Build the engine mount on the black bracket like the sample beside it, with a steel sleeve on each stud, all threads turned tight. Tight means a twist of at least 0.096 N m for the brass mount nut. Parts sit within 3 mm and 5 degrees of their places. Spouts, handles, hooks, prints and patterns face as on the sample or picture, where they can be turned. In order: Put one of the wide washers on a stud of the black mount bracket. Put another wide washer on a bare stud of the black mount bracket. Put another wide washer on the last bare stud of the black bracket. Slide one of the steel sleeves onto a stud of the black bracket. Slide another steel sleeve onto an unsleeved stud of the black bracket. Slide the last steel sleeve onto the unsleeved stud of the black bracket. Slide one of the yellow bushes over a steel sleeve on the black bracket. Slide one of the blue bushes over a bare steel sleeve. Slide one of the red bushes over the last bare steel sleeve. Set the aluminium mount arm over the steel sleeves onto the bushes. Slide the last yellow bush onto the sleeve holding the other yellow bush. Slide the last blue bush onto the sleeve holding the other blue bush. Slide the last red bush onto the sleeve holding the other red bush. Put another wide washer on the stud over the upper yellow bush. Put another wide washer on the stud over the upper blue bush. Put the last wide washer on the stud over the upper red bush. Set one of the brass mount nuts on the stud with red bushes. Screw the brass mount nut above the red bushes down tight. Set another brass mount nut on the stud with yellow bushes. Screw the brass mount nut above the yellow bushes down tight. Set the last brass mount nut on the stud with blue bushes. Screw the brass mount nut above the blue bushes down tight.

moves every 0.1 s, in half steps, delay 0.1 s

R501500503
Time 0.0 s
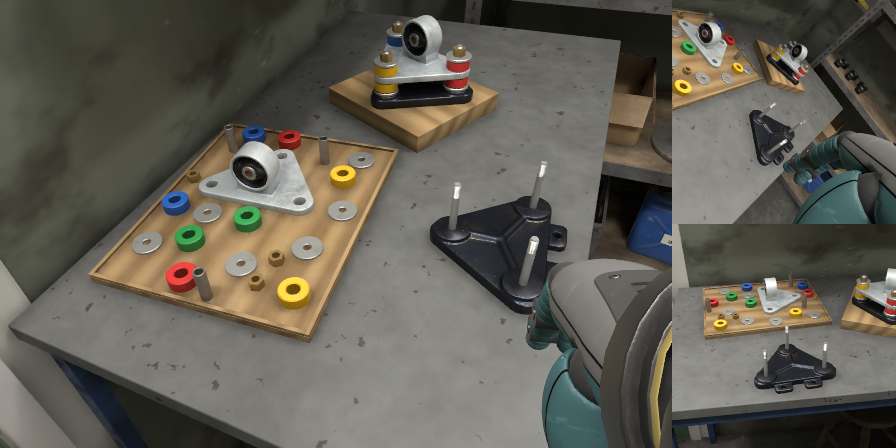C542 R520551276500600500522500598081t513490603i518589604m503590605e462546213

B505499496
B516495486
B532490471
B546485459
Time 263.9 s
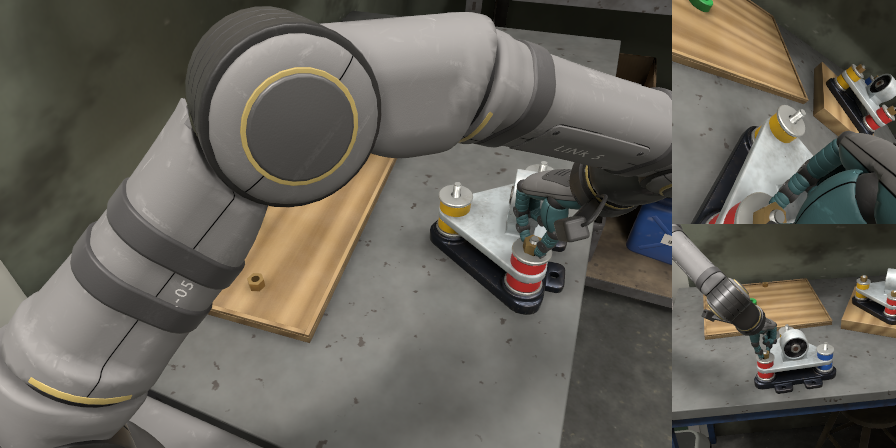C542 R549604357500600500467500594005t512527605i513551605m506537555e490531312

R500498500500546500500m500501498
R500498500500546500500
R500498500500546500500
R500498500500546500500
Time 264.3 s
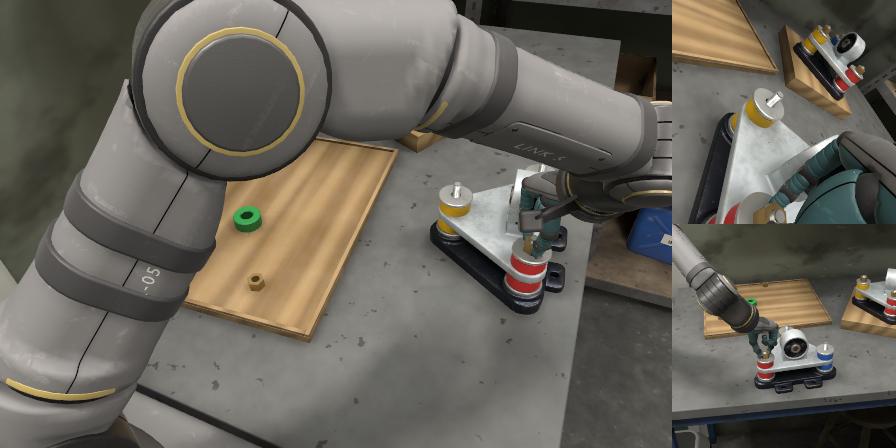C542 R549604357500600500494500600005t512527605i513551605m506538553e484527311

R500498500500544500500
R500498500500546500500
R500498500500546500500
R500498500500546500500
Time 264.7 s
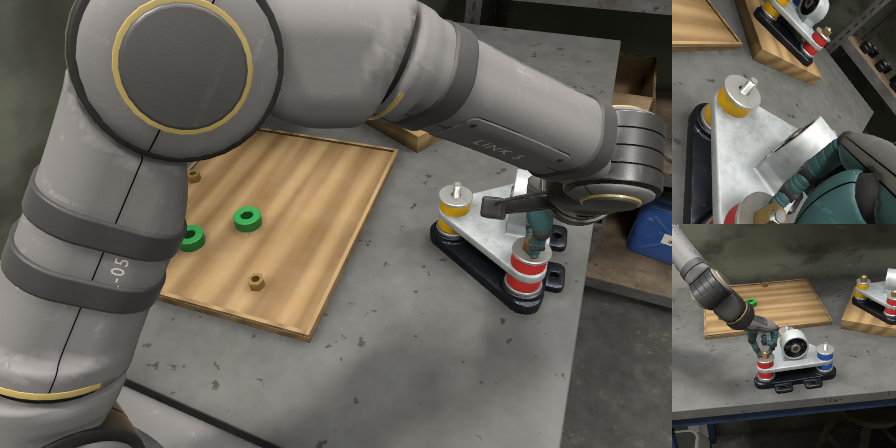C542 R549604357500600500522500598005t512527605i513552605m506538552e479523310

R501498498500544500500
R501498498500544500500
R501498498500546500500
R501498498500546500500
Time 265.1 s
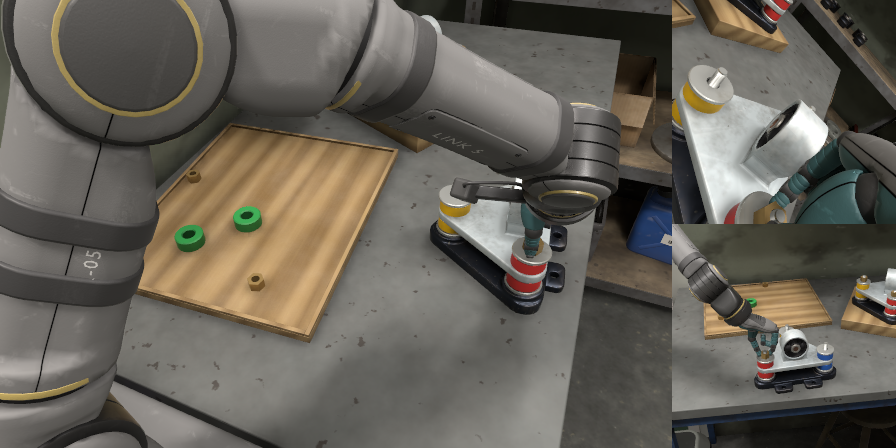C542 R549604357500600500547500588005t512527605i513552605m506538552e474520310

R500498500500546500500
R501498498498546499500
R501498498498546499500
R501498498500546500500
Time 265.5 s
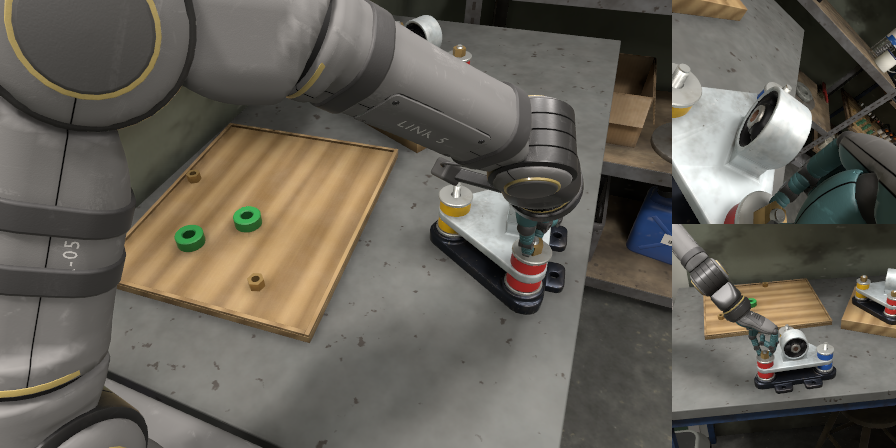C542 R549604357500600500570500571005t512527605i513552605m506538552e469519311

R501500498500546500500
R501500498500546500500
R499500497500546500500
R499498497500546500500
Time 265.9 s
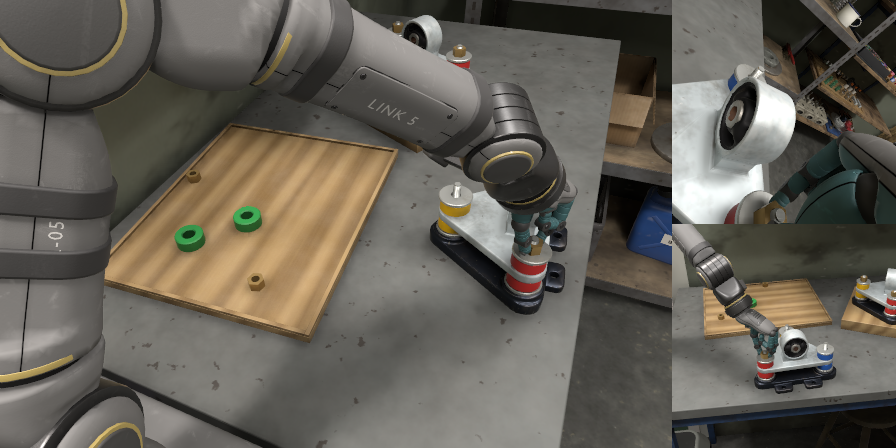C542 R549604357500600500587500550005t511527604i513552605m506538552e464520316

R499498497500546500500e453534569
R501498498500546500500t508533483
R501498498497548501500
R502498497499548502500
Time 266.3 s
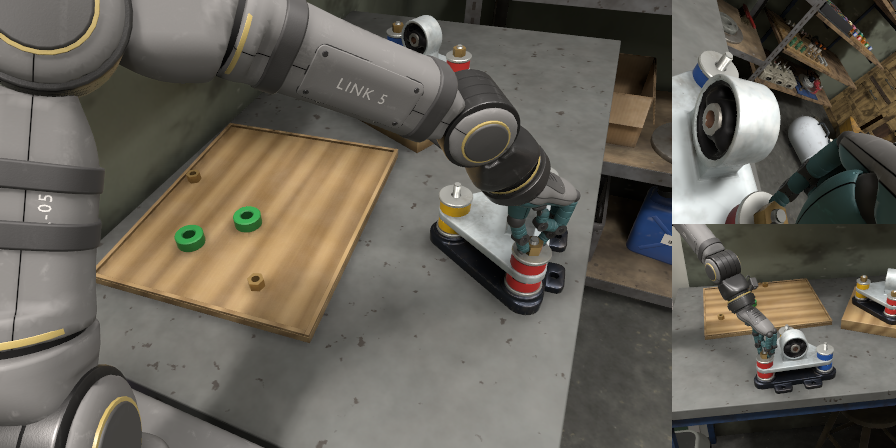C542 R549604357500600501597500524005t509527604i513552605m506538552e456524327

R501498498498546499500
R499498497500538500500
R499498497500528500500
R501498496500520500500t512533483
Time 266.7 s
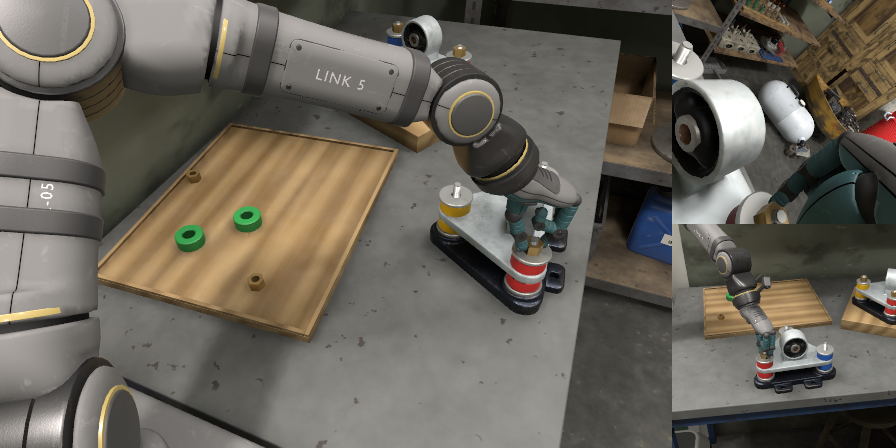C542 R549604357500600500600500497005t508528604i514552605m506538552e450534337

R501498496500516500500
R501498496500516500500
R499498497499516502500
R499498497499524502500
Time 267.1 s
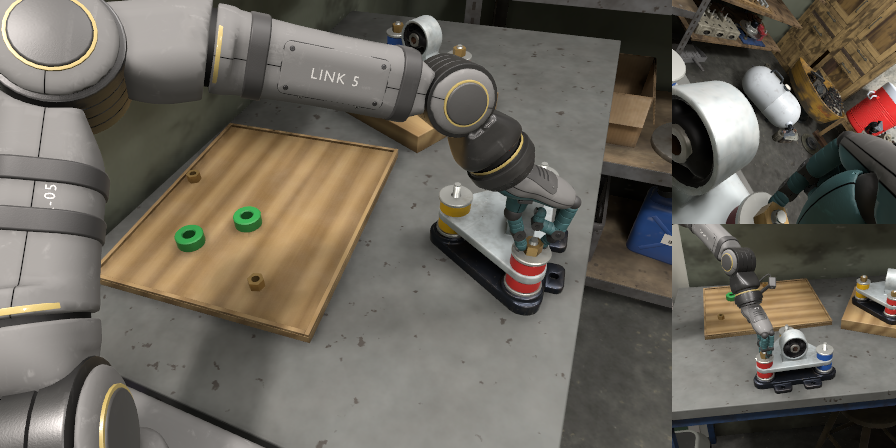C542 R549604357501600501599500486005t508527604i514551605m506538552e448537340

R499498497499534502500t513534483i506471484
R499498497500536500500
R499498497500528500500
R499498497500520500500
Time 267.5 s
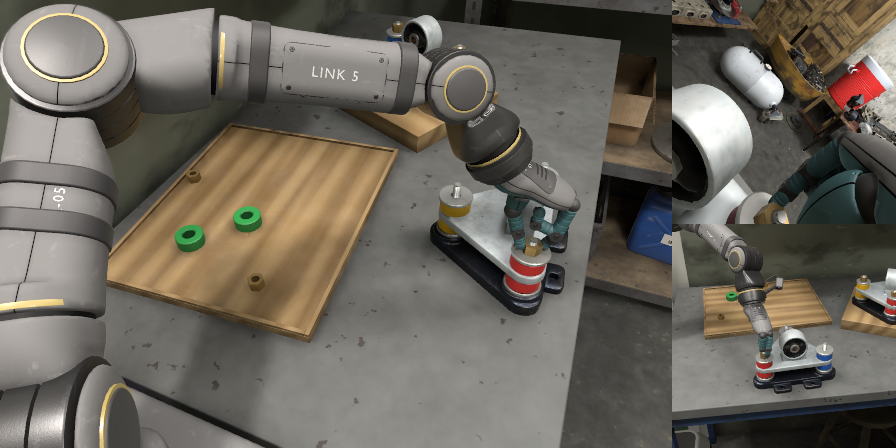C542 R549604357500600500595500470005t508527604i513551605m506538552e448543343

R499498497500516500500t514534482
R501498498500516500500
R499498497499516502500
R501498498499516502500
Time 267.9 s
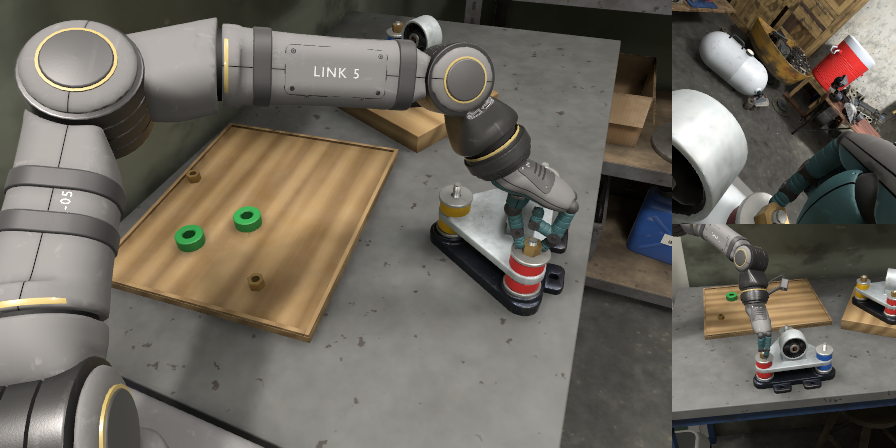C542 R549604357501600500591499460005t509527604i513551605m506538552e448546345

R501498498500516500500
R501498498500516500500
R499498497500516500500t515534482i506471485
R499498497500516500500
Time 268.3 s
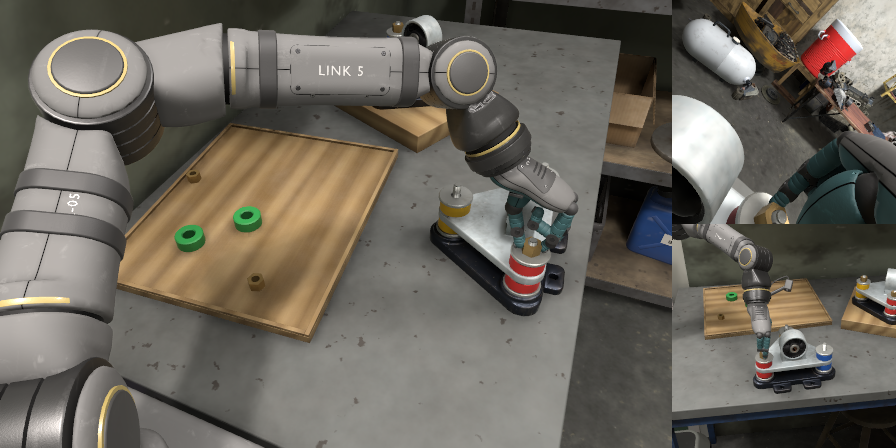C542 R549604357500600500587500451005t509527604i513551605m506538552e449549346

R500500500500496500500
hold
hold
hold
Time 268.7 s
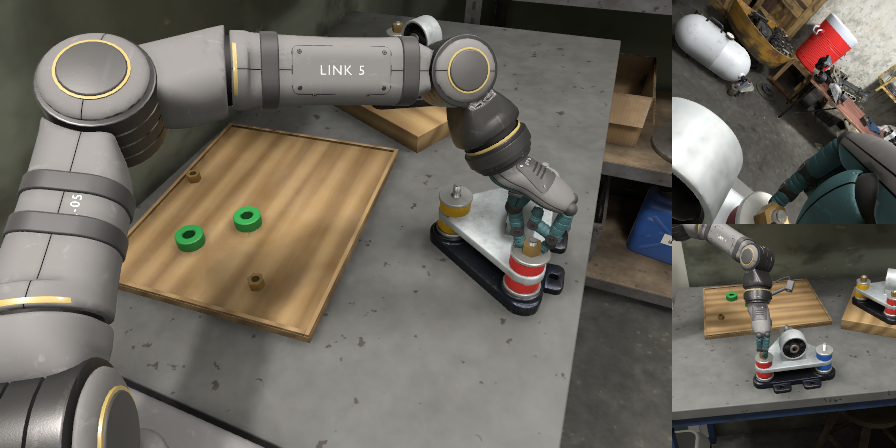C542 R549604357500600500587500451005t510527604i514552605m506538552e449549346

Rt515534482
Rt510522491i503481492
Rt502504499i500497499
R502498501t500499500i500501500
Rt500498500i499501500
Rt501498500i500501500
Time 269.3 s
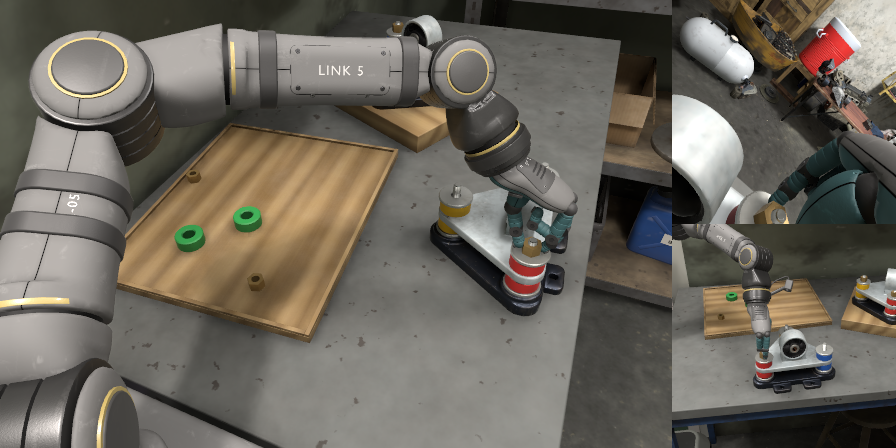C542 R549604357500600500587500451007t509526605i514553606m506538552e449549346

Rt501498500i499502500
R501500498t502492500i499507500m500499503
Rt503494500i499508500m500498506
Rt503496500i500504500m500499507
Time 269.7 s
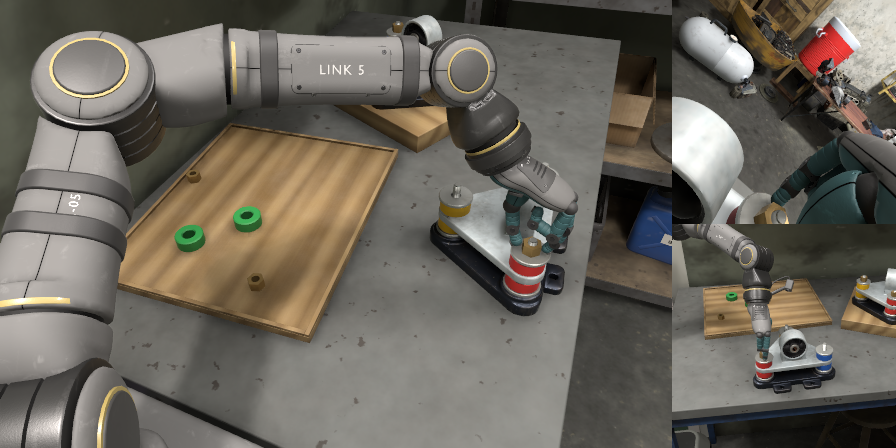C542 R549603357500600500587500451014t510521605i513558606m506537554e449549346

Rt502500500i500500499m500499506
Ri500498500m500500504
R500498500m500500503
hold
hold
